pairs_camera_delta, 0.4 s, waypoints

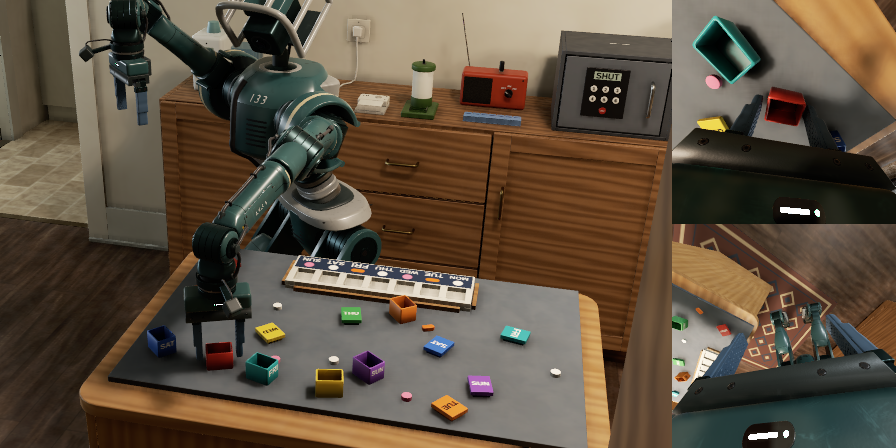R -441 -243 1921, -3 90 43, -54 -37 75, 110. L -203 220 1550, -3 90 43, -98 6 -18, 58. Base. Camera 905, 3 -90 -43

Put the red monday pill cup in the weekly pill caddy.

R: position x=+0 y=+0 z=+0 | L: position x=-1 y=+0 z=+0 grip=-16 | base forward=+0 left=+0 turn_left=+0.0
